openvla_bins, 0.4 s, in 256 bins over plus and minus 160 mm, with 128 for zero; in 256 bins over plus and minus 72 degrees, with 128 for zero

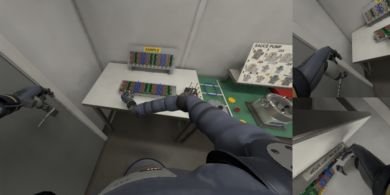R -130 -37 795, 18 -71 68, -93 10 35, 22, tips 15 29 124, 23 65 125, 6 66 126, -10 41 65, -21 39 59. L -451 18 466, -5 39 92, 19 91 -38, 29, tips 15 -17 125, 15 -77 125, 6 -44 74, -10 -40 66, -22 -39 60. Base. Head -11 52. Camera 665, 0 -62 -79

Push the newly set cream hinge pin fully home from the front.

131 134 117 127 128 128 59 128 128 128 129 128 129 128 128 128 128 128 128 128 128 128 128 128 128 128 128 128 76 128 128 128 128 128 128 128 128 128 128 128 128 128 128 128 128 128 128 128 128
